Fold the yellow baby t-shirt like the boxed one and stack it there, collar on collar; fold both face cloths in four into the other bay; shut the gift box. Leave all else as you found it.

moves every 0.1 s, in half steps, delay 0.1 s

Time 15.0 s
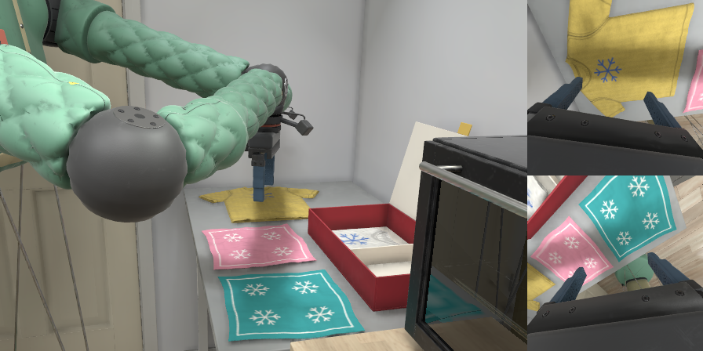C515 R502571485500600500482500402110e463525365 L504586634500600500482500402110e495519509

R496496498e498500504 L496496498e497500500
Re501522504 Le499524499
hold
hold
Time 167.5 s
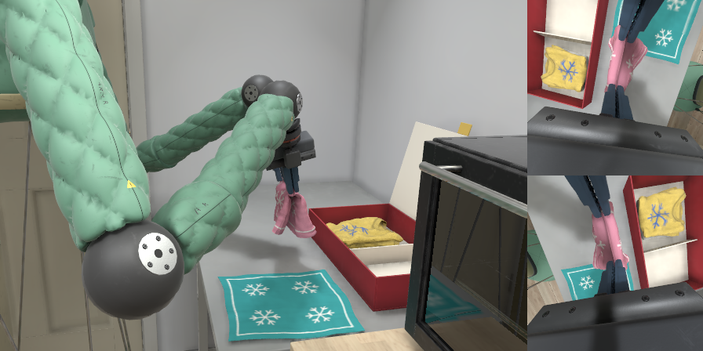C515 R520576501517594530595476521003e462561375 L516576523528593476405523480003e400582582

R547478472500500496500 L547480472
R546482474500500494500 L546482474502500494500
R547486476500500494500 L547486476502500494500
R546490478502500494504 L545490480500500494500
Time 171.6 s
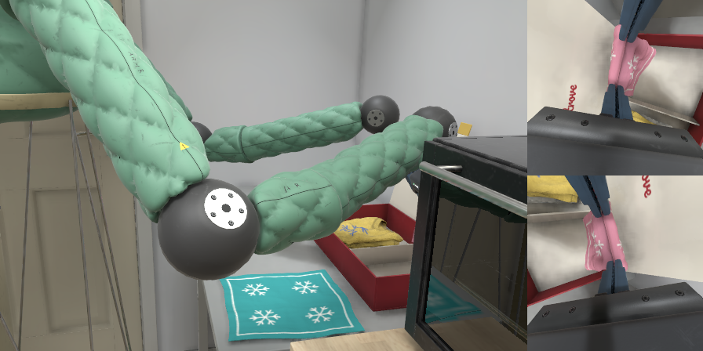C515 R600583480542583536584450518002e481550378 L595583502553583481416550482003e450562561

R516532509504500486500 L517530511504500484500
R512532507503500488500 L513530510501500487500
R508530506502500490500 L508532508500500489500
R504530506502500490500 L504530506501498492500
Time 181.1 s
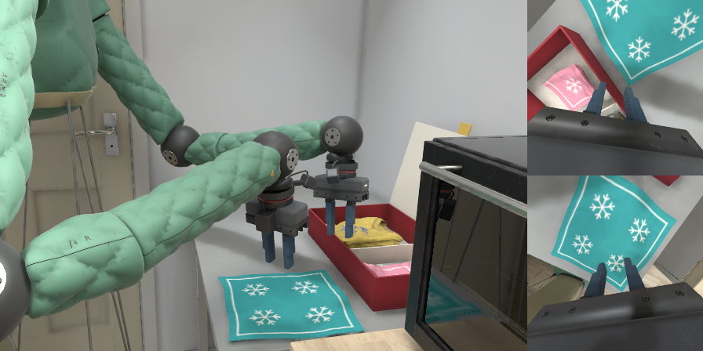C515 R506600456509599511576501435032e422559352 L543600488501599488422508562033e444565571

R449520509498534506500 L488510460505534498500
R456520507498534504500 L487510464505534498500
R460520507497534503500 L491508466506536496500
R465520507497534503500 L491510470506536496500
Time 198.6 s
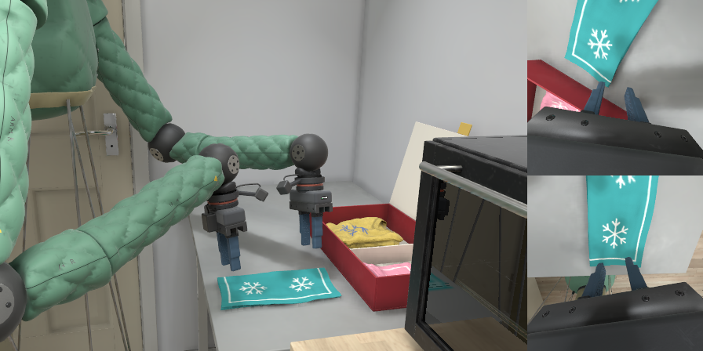C515 R486611474512599492551486415036e412573373 L529611503504597477448521583036e427569592

R518490462506468502500 L482490506498470506500
R519492465505468504500 L484490508496468505500
R518492466507468505500 L482490508495470507500
R518492468507470505500 L484490508497470507500
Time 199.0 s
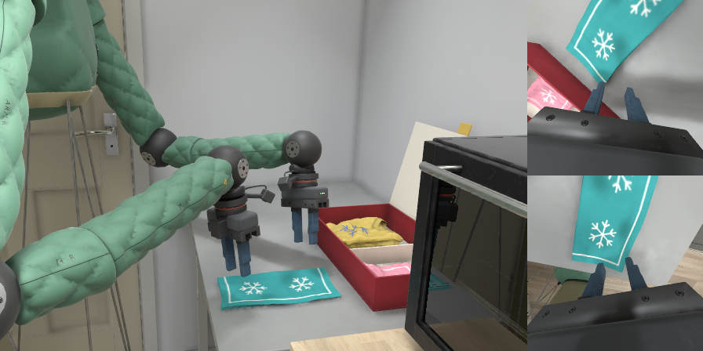C515 R490610466511599499570492429036e418565360 L526609504505597476430521568036e422572591

R518492473505470504500 L482494506497470507500
R518494477505470504500 L485492505498470506500
R518496484505470504500 L483494504498472506500
R515496489505472504500 L485496505498474506500e479516478
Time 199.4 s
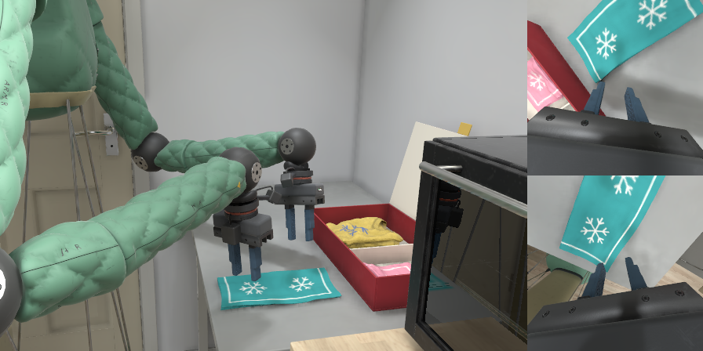C515 R494609461507600505585497447036e425557350 L523608505505597475416518551036e416575588

R515498495506474502500 L484498502498476506500
R516500498506476500500 L481500499498476506500
R517502501505476498500 L483502495498478506500
R517502505507476499500 L480506490497476507500
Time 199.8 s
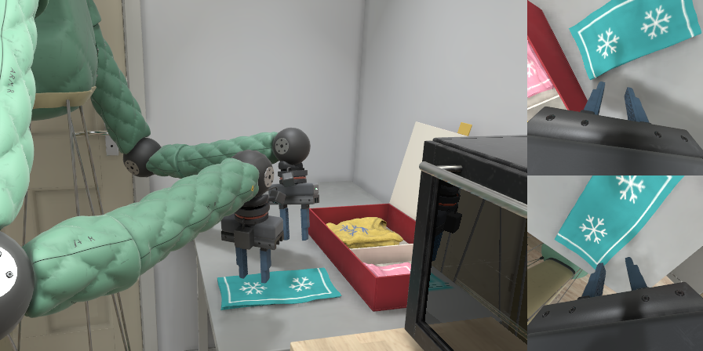C515 R498610460505599510593499463036e431553347 L519609505506596474407515535036e411579584

R516504509506474500500 L482506486497476507500
R518506508506474500500 L480508485498476506500
R520508508507474499500 L479510483498474506500
R517510511507474499500 L478510480497474507500
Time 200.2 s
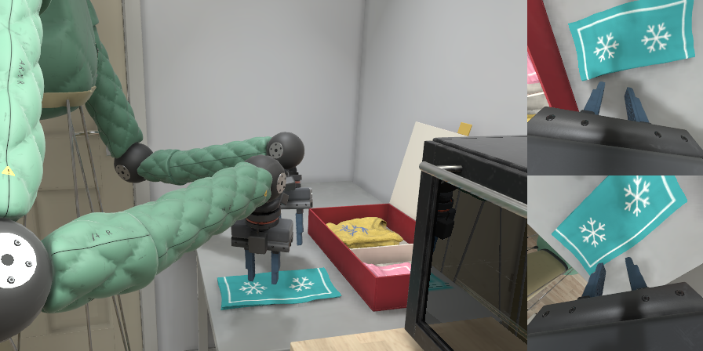C515 R502612461503599515598500482036e436550345 L516611501506596473402510517036e405582579

R516510513506474500500 L477510477497476507500
R516508513506476500500 L479512478498476506500
R516510513507476499500 L479514478498476506500
R514510512507478499500 L481512477498478506500e480510459
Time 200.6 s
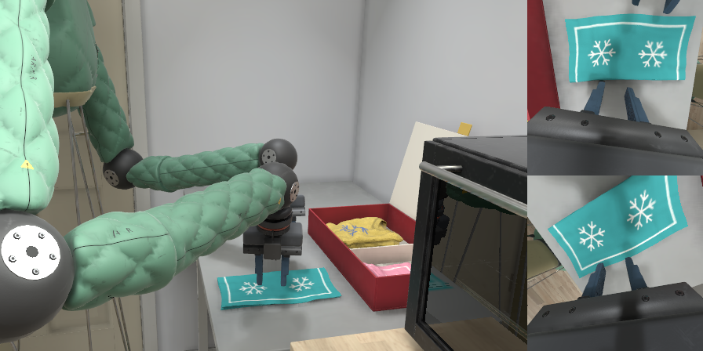C515 R506614464499598520600501500036e441549346 L512614496506596472400506498036e400584572

R514508512506478500500 L481510477498480506500e480510459
R512508512504480500500 L482510480498482506500
R508508512504484500500 L485508483498484504500
R508506512503486499500 L486506486499486502500
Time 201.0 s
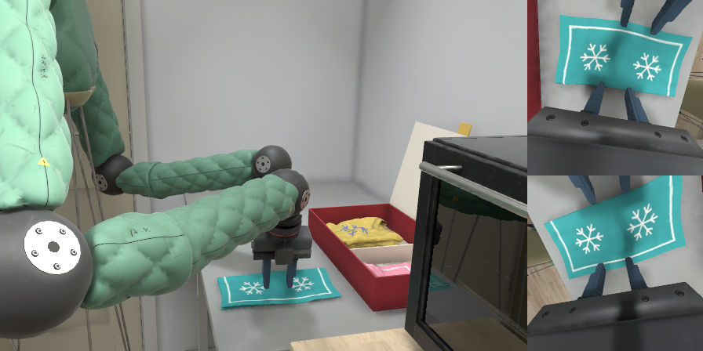C515 R509617466496597524599500515036e445549348 L509617492506596472401501484036e395586565

R507502509503490499500 L489506489499490502500
R503502508502492501500 L492504492499494502500
hold
hold
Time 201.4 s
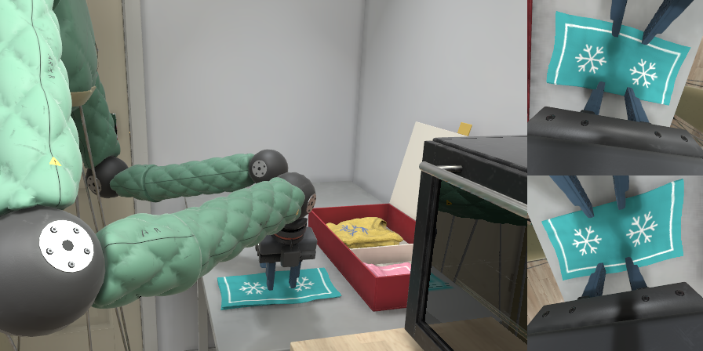C515 R511618468494597525598501521036e447549349 L507618490506596472402500479036e393587562

hold
hold
hold
L497498501
R497496501
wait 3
R497502501 L497502501
R499510502501500498500 L498508499498498499500
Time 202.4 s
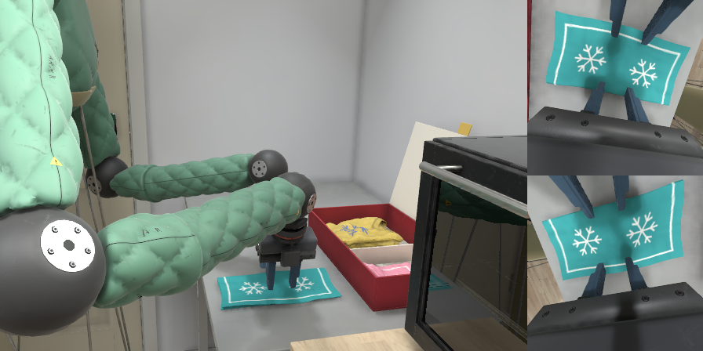C515 R511618468494597525598500521036e447549349 L507618490506596472402500479036e393587562

R499516502 L498514499
R499518502 L497518501
R499518502 L499520502
R499520502 L499520502
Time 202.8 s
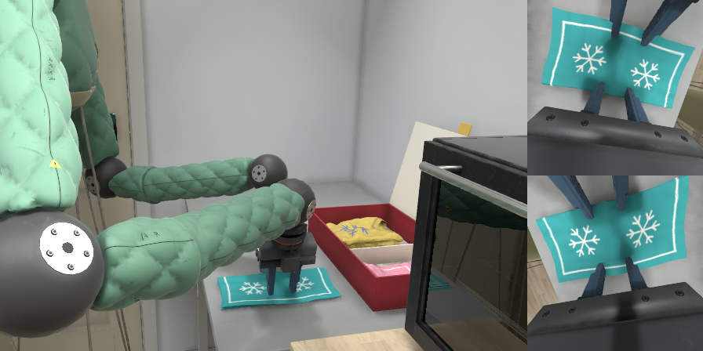C515 R511622468495597525598500521036e446550350 L507622490507595471402500479036e392587562

R499516502 L498514499
R499510502 L498510499
hold
L497502501
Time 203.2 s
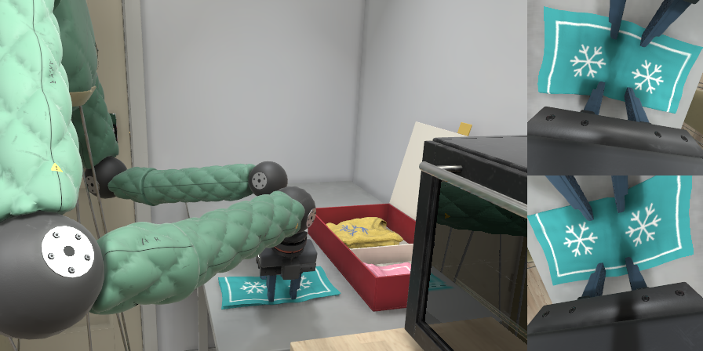C515 R511625468495597525598500521036e446551350 L507625489507595471402500479036e392587562

hold
hold
R497504501500500500497 L497502501499500502497
R497504501500500500496 L497502501499500502496
L497502501500500500508
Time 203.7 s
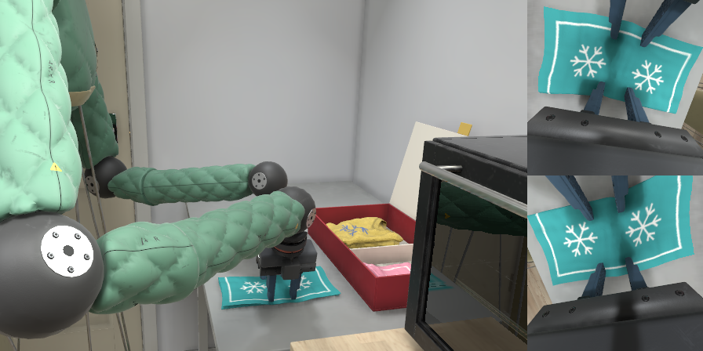C515 R511625468495597525598500521033e446551351 L507625489506595471402500479036e392587562

R498504499500500500497
L497502501500500500497
R497504501500500500497
hold
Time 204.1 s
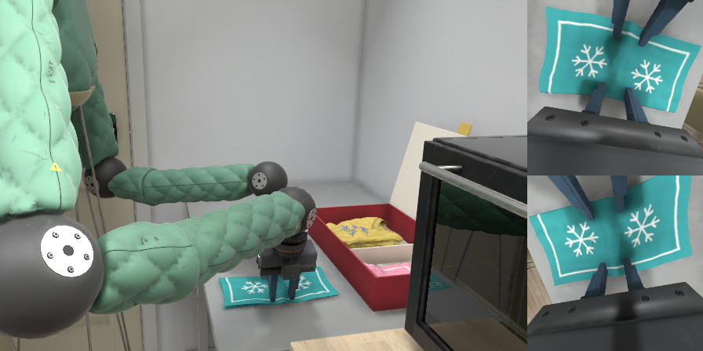C515 R511625468495596526598500521027e446551350 L508625489507595471402500479032e392587562

R498504499498500499497 L497502501500500500497
hold
R497504501500500500497 L497502501499500502497
hold
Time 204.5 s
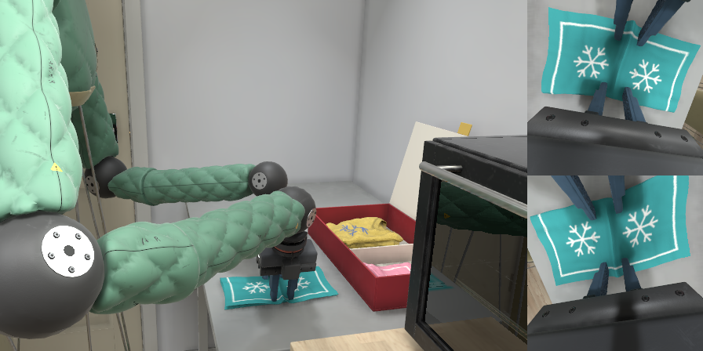C515 R511625468495597525598500521022e446551351 L508625489507595471402500479026e392587562

R498504499500500500497 L497502501500500500497
hold
R498504499500500500497 L495502502500498500497
hold
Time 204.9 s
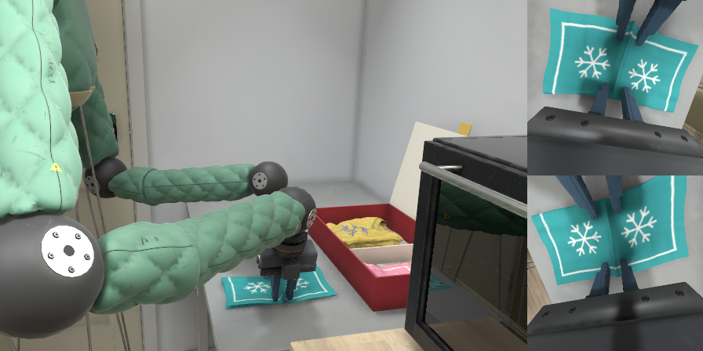C515 R511625468495596526598500521017e446551350 L508625489507595471402500479021e392587562

R497504501498500499497 L497502501500500500497
hold
R498504499500500500497 L497502501502500501497
hold
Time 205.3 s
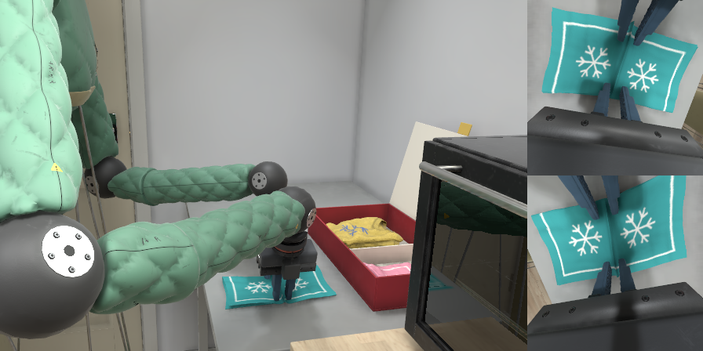C515 R511625468495597525598500521012e446551351 L507625489507595471402500478016e392587562

R496504498500500500497 L497502501500500500497
hold
R497504501498500499497 L497502501500500500497
hold
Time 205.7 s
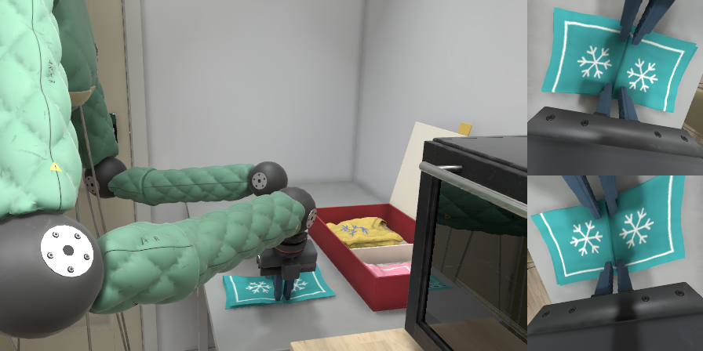C515 R511625468495596526598500521003e446551351 L508625489507595471402500478011e392587562

R496504500500500500497 L497502503500500500497
hold
L497502501500500500497
hold
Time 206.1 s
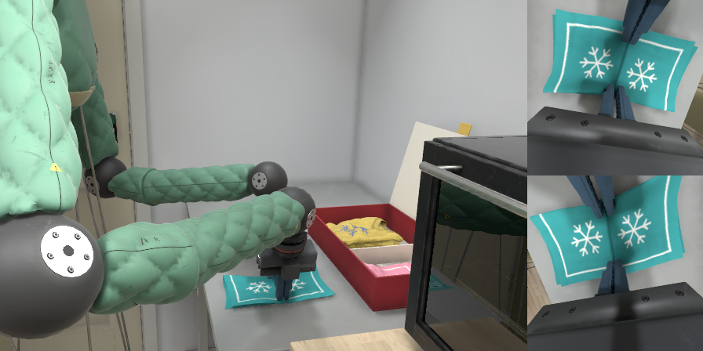C515 R511625468495596526598499521002e446551350 L508625489507595471402500478003e392587562

hold
R496504498500500500508
hold
L497502501500500500508
hold
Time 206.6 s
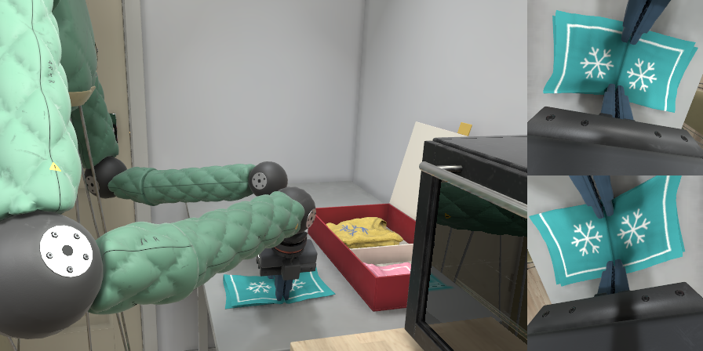C515 R511625468495596526598499521003e445551350 L508625489507595471402500478003e392587562

hold
L497502503500500500508
hold
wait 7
R497504501498500499504 L497502501500500500504
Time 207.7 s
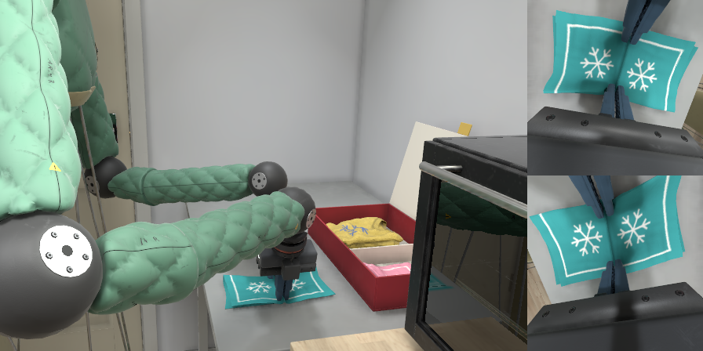C515 R511625468495596526598499521003e445551350 L508625489507595471402501478004e392587562

hold
hold
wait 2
R496494498 L497494501
R498486499 L497484503
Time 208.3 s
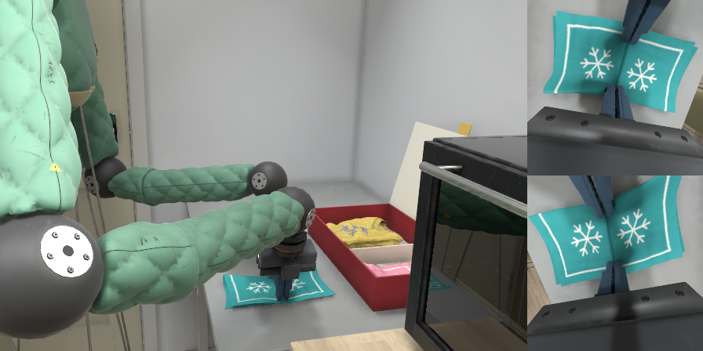C515 R511625468495597526598499521002e446551350 L508625489507595471402501478004e392587562

R497474501501500498500e499498497 L497472503501500498500
R497464501500500496500 L497464503502500496500
R497458501500500494500 L497458501502500494500e505498493
R497458501 L497458503502500494504
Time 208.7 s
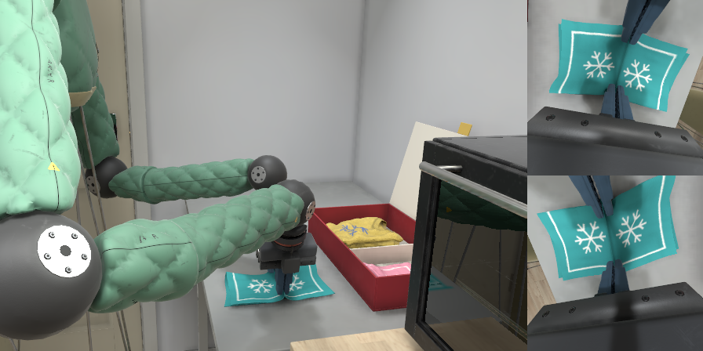C515 R511619468497597526598497521002e445549348 L507619489509595471402502478003e392587562

R498458499500500496500 L497458501502500496500
R500460500500500496500 L499460502500500496500
R500464500500500496500 L499464502500500496500
R499470502502500496500 L497470503
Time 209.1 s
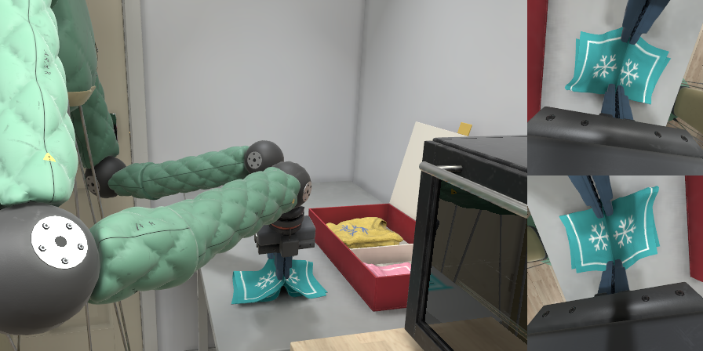C515 R512611468500596526598494521002e446547346 L507611489512595472403506478003e392587563

R497480501 L497480503501500498500
hold
hold
hold
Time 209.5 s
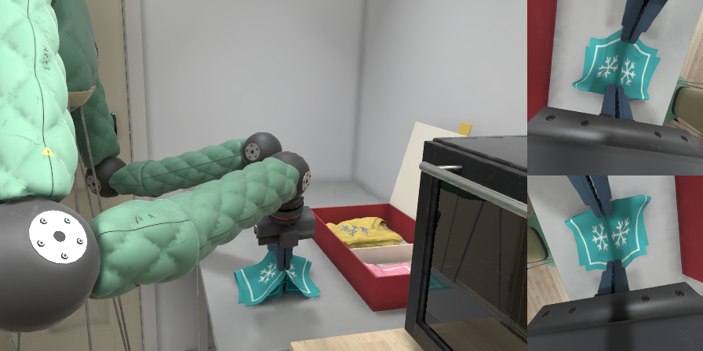C515 R512608468501596527598493521002e446546345 L507608489513595472403507478003e393587563

R498502499 L499502502502500501500
R498506499497498501500 L499506502
R498512499 L497512503501502503500
R498516499497500501500 L497516503
R498518499499500502500 L497518501499500502500
